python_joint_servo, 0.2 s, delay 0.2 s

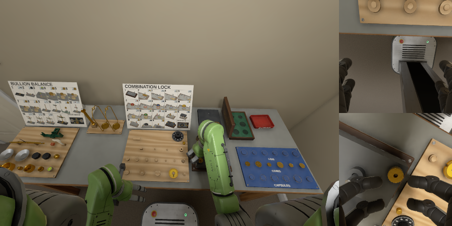R joints -10 -28 44 99 115 153 9, 372 -145 95, 0 0 -100, -45 89 0, 32, tips 19 -24 130, 18 24 131, -18 24 131, -18 -24 131. L joints -6 -62 36 136 125 141 -139, 188 187 121, 0 0 -100, 0 -100 0, 126, tips 18 74 147, 18 -74 147, -18 -74 147, -18 74 147. Torso joints 794. Base. Camera 105 2 804, 61 1 -79, 2 -100 0
right.servo_j([-0.178, -0.482, 0.766, 1.725, 2.013, 2.678, 0.153])
right.gripper.move(0.032)
right.move_thumb(0.019, -0.024, 0.130)
right.move_index(0.018, 0.024, 0.131)
right.move_middle(-0.018, 0.024, 0.131)
right.move_ring(-0.018, -0.024, 0.131)
left.servo_j([-0.097, -1.086, 0.623, 2.370, 2.189, 2.457, -2.427])
left.gripper.move(0.126)
left.move_thumb(0.018, 0.074, 0.147)
left.move_index(0.018, -0.074, 0.147)
left.move_middle(-0.018, -0.074, 0.147)
left.move_ring(-0.018, 0.074, 0.147)
torso.move(0.794)
base.move(0.000, 0.000, 0.000)

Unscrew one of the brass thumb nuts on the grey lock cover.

right.servo_j([-0.126, -0.387, 0.592, 1.857, 1.850, 2.856, 0.899])
right.move_thumb(0.019, -0.024, 0.131)
right.move_middle(-0.018, 0.023, 0.131)
right.move_ring(-0.018, -0.023, 0.130)
